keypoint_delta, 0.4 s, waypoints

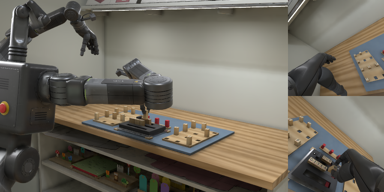R 17 355 1468, 0 100 0, 65 0 76, 4, tips 15 33 124, 16 58 125, 7 45 62, -10 42 56, -22 41 51. L -266 121 1676, 0 100 0, -47 0 -88, 96, tips 15 12 123, 21 -106 124, 4 -106 125, -13 -107 122, -28 -104 102. Base. Camera 466, 0 19 98, 100 -2 0

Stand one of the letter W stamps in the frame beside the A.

R496524499509501506505500499t501511497i502490497m500500500r500500500l501500500 L500500500 B500500500
